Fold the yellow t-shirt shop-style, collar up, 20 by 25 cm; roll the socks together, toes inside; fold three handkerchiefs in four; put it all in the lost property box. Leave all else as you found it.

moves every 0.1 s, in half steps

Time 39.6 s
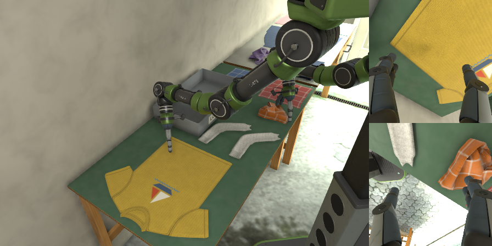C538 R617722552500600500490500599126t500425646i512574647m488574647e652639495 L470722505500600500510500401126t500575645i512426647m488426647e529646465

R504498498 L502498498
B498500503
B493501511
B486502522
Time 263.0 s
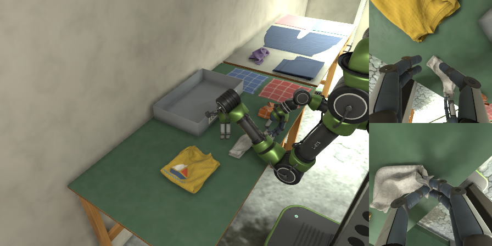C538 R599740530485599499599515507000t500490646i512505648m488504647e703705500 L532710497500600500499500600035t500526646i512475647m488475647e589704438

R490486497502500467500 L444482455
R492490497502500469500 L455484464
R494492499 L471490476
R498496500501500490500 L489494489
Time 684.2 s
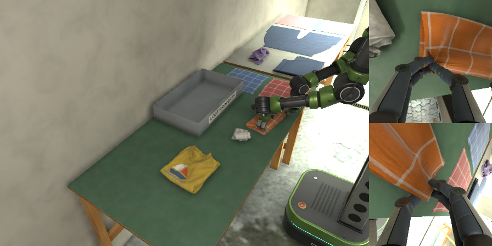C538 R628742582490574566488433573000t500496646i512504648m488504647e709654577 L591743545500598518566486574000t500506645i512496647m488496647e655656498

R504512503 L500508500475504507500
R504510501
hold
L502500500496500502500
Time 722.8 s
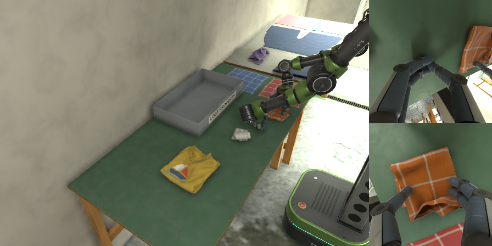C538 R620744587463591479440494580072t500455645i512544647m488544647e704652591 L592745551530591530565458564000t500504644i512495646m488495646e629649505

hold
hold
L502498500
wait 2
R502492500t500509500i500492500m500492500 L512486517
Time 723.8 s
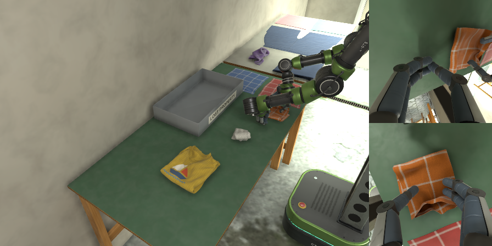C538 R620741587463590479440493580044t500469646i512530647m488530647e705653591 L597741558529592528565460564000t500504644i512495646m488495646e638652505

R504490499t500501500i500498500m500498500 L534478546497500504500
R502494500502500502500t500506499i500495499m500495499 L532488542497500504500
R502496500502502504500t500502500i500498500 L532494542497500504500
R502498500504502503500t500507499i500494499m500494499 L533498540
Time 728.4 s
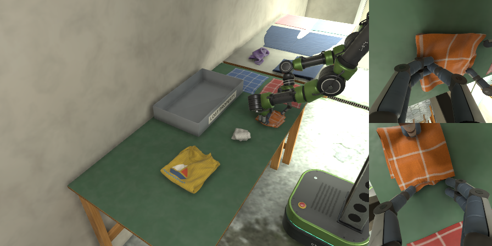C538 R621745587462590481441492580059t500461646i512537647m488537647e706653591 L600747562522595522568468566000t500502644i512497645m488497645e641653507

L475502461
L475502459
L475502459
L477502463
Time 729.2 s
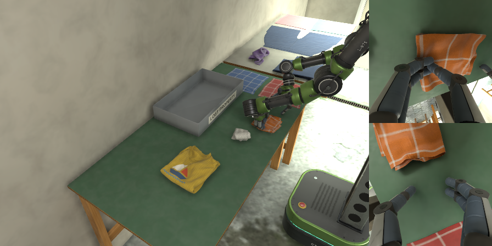C538 R621745587462590481441492580059t500461646i512537647m488537647e706653591 L592747552522595522568469566000t500502644i512498645m488497645e636651505

hold
hold
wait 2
R504484503 L501488494
R507470507 L501472494
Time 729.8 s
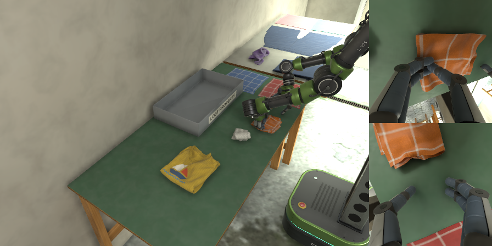C538 R621744587462590481441492580059t500461646i512537647m488537647e706653591 L592746552522595522568469566000t500502644i512497645m488497645e636651505

R509456511 L501460494
R512456513 L501454496
R511468509 L502466498
R507482505
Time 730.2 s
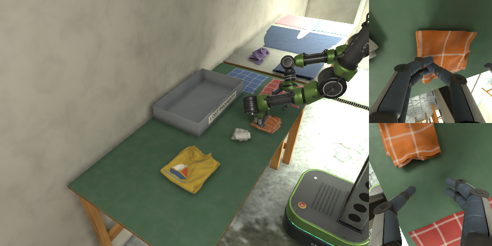C538 R622738589462590481441492580059t500461646i512537647m488537647e710654590 L592741551522595522568469567000t500502644i512497645m488497645e640653503

hold
hold
Lt500493497i500505498m500505498
Lt500499500i500500501m500499500
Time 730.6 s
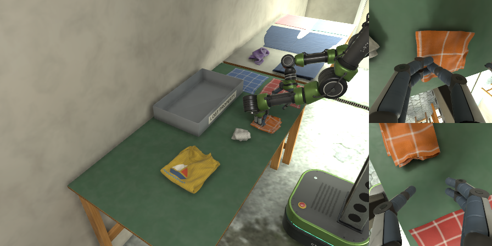C538 R622737589462590481441492580059t500461646i512538647m488537647e710654590 L591740551522595522568469566000t500502644i512497645m488497645e641653503

R504490501502502500500t500508500i500492500m500492500 L504490499501504504500t500502500i500498500m500498500
R509478507504508499500t500512500i500488500m500488500 L504476501500512512500t500509501i500492501m500492501
R510466515508514499500t500512500i500488500m500488500 L505464505499518520500t500517501i500485500m500485501
R511458523510518499500t500508500 L506456511499522524500t500519501i500484501m500484501
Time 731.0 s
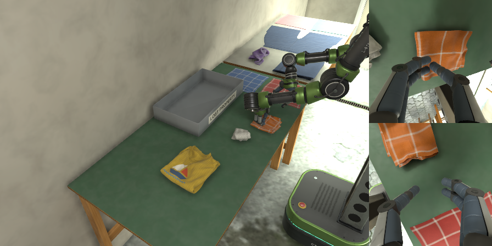C538 R623735590462591484443491582040t500471646i512528647m488528647e713655589 L591737551519596521573472563003t500510645i512490646m488490646e644654502

R512456527510520497500t500504499i500496499m500496499 L504452518499524526500
R508456531510520497500t500503500i500497500m500497500 L505454522499524526500t500506500i500494500
R507458535510520497500t500503499i500497499m500497499 L503454526499524526500m500498500
R505456540510520499500t500508498i500494499m500494499 L504454532499524526500
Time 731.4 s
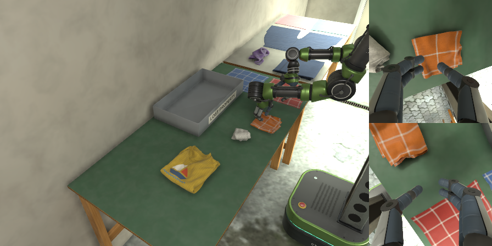C538 R624728595462592493453487587031t500476645i512524646m488524646e717656588 L592730554507598519583484553027t500522645i512479647m488479647e650655502

R504456544510520499500t500501500i500499500m500499500 L503454536499524526500
R504458546512520496500t500504499i500496499m500497499 L503454542499524526500
R502458550512520496500t500497501i500501501m500502501 L504454548499524526500
R501458554512520496500t500503500i500498500m500498500 L507456552499524526500
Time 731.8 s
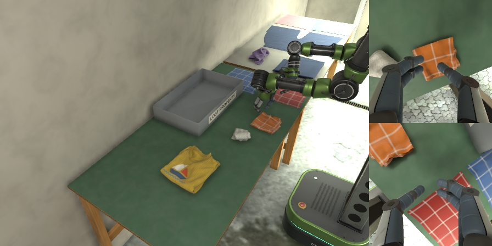C538 R625721603463593503462483591024t500480644i512520646m488521646e719656588 L591722561494598518591498541027t500522645i512479647m488479647e653656502

R500458559510520499500t500507498i500495499m500494499 L505456556499524524500
R498458561510520499500t500510497i500493498m500492498 L506456560499524524500
R498460565510520497500t500497501i500501501m500501501 L504456564499524526500
R499460569512520496500 L505456570499524526500
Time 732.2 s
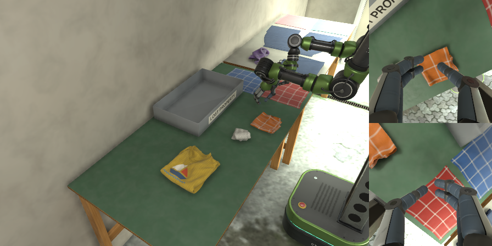C538 R624714613465593512473478594013t500486643i512516645m488516645e719656589 L592715570483597519595511528027t500522645i512479647m488479647e654656504

R499462573512520496500t500492503 L506456574499524526500
R498460577512520496500 L506456578499524526500
R498466565510516499500 L507462566501520522500
R499478542i500501500m500501500 L505476542500514514500
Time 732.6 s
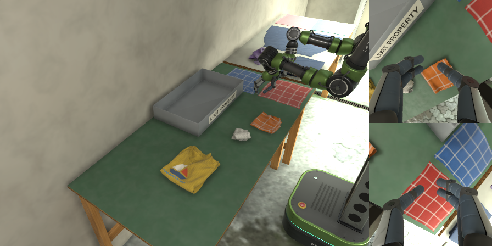C538 R624708625469593521482473595025t500478646i512520647m488520647e716655591 L592708582472593522596525515027t500522645i512479647m488479647e653655507

L504488518
R501496504
hold
hold
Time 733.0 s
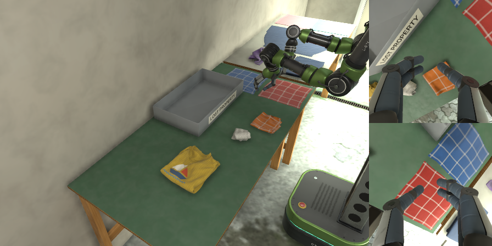C538 R624707627469592523484471594026t500478646i512521647m488521647e715655592 L593707585470593522595528512027t500522645i512479647m488479647e653655508

hold
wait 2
L500500498
hold
hold
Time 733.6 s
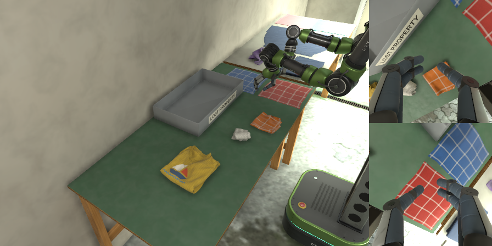C538 R624707627469592523484471594026t500478646i512521647m488521647e715655592 L592707585470593522595528513027t500522645i512479647m488479647e653655508

hold
hold
B500497500
B502487500
B503473500
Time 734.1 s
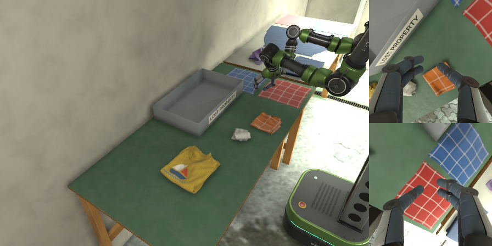C538 R624707628470592523484471594026t500478646i512521647m488521647e716655593 L593707585470593523595527513027t500522645i512479647m488479647e654655510

B505460501
L509498511 B506449501
R509500509498500500500 B507442500
R504500503 B508438500
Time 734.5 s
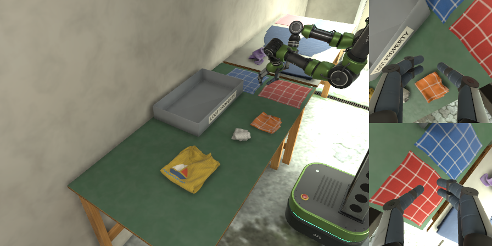C538 R634707646469592523484471594026t500478646i512521647m488521647e726655610 L603707603470593522595528513027t500522645i512479647m488479647e664655527

B508439501
B507444501
B505453501
B504464500
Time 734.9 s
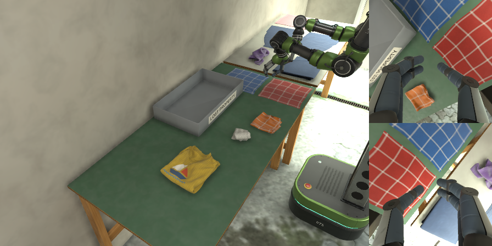C538 R646707667469593522484472595026t500478646i512521647m488521647e737655631 L615707624470593522595528513027t500522645i512479647m488479647e675655547

B503477500
hold
hold
hold
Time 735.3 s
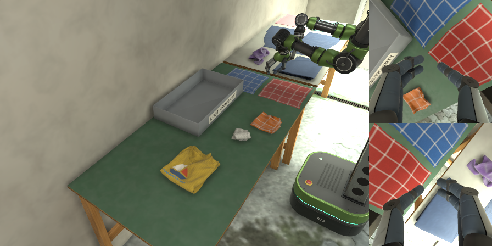C538 R649707671469593522484472595026t500478646i512521647m488521647e740655636 L617707629470593522595528513027t500522645i512479647m488479647e678655552

hold
hold
hold
hold
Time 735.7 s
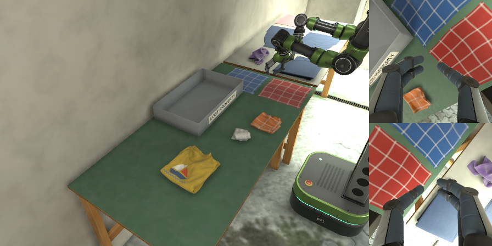C538 R648707671470593523484472594026t500478646i512521647m488521647e739655636 L617707628470593522595528513027t500522645i512479647m488479647e678655552

hold
hold
hold
R500500498
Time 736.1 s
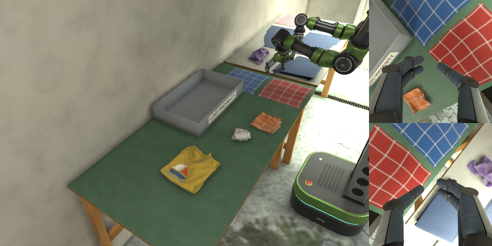C538 R648707671470593522484472595026t500478646i512521647m488521647e740655636 L617707628470593522595528513027t500522645i512479647m488479647e678655552

R502510498e498510500 L502510498e498510502
R502526500e498528500 L502526500e498528502
R504546499e498544500 L502548500e498544502
R502562500e498554500 L502562500e498554502
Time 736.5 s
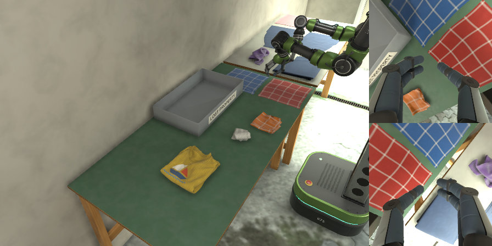C538 R648711671470593522484472594026t500478646i512521647m488521647e740658636 L617711628470593522595528513027t500522645i512479647m488479647e678658552

R502566500e498556500 L502566500e498556502
R500562498e498556500 L502562500e498556502
R502554498e498556500 L502554500e498556502
R502542498e498556500 L502542498e498556502
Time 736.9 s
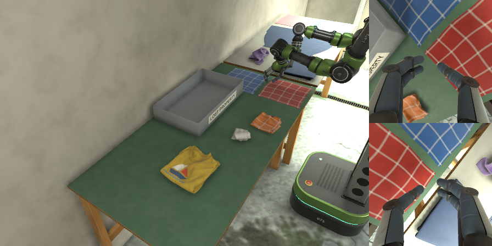C538 R648721671470593522484472595026t500478646i512521647m488521647e740667636 L617722628470593522595528513027t500522645i512479647m488479647e678667552

Re498540502 Le498540502
R502510500
hold
L502500500
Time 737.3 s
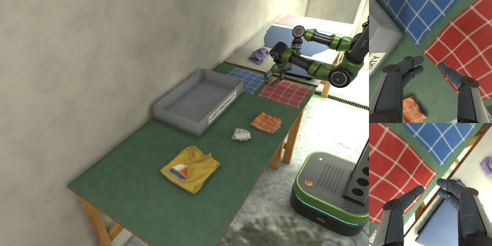C538 R648725671470593522484472594026t500478646i512521647m488521647e740673636 L617725628470593522595528513027t500522645i512479647m488479647e678673552

hold
hold
R491516507495500495500 L488518504495500495500
R480532517490500487500 L475534507490500487500
R471544524488500481500 L465546511488500481500
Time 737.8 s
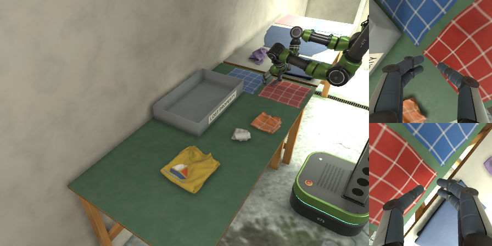C538 R647728672473594520483475595026t500478646i512521647m488521647e737672637 L615728629473594520596525512027t500522645i512479647m488479647e676672554

R469548526485502480500 L461550511485500480500
R473546524485502480500 L465546511485500480500
R478542519485502480500 L471542508486500482500
R482536514485500480500 L479536507486500482500
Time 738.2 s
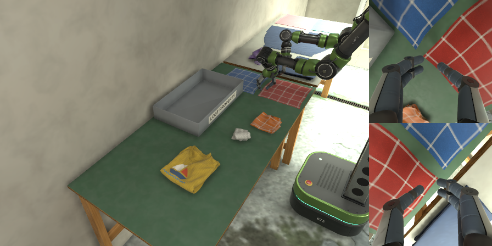C538 R642736676485598512481485597026t500478646i512521647m488521647e725667645 L609736631484598511598514510027t500522645i512479647m488479647e665667563

R485532512486500482500 L483534506486500482500
R489530509488500485500 L487532506488500483500
R493528507493500489500 L491530505492500487500
R495526505495500491500 L494528503495500491500
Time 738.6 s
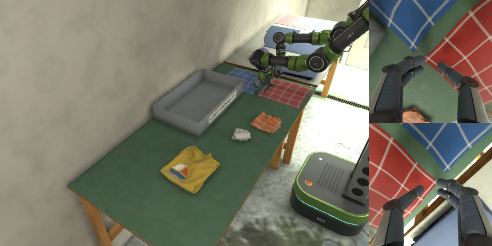C538 R640741678493600505480493598026t500478646i512521647m488521647e715661651 L607741632493600505599506510027t500522645i512479647m488479647e656661570

R496524502495500493500 L496524502495500493500
R498522502495500493500 L498522502495500495500
R498520502495500493500 L498520502495500493500
R498518502495500493500 L498518502495500493500
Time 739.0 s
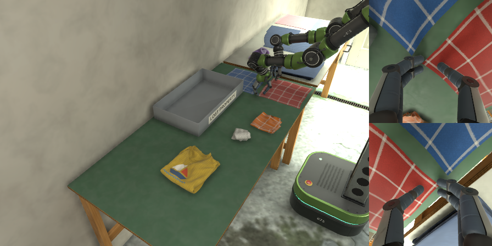C538 R640745678497600502480497598026t500478646i512521647m488521647e708656654 L607746632497600502600502510027t500522645i512479647m488479647e651657575

R498514500495500493500 L498514500495500493500
R500510500
hold
L504504498
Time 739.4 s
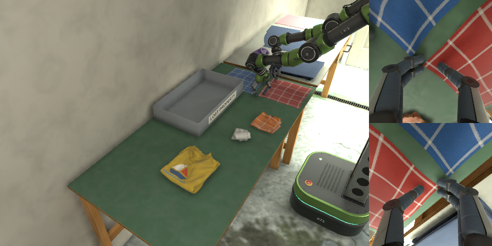C538 R639746679500600500480500598025t500478645i512521647m488521647e703651658 L606746632500600500600500509027t500523645i512479646m488479646e647652579

R504502498 Lt500498500i500501500m500501500
Rt500499500 Lt500495499i500504499m500504499
Lt500492498i500506499m500506499
hold
